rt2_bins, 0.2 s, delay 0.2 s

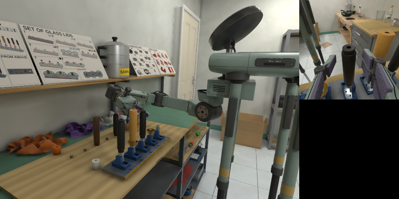R 467 304 194, -91 29 -31, 30 95 0, 56. Base. Camera 51 986 427, 47 -86 -19, -87 -48 3

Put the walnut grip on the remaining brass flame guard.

0 156 131 131 118 98 128 137 128 128 128
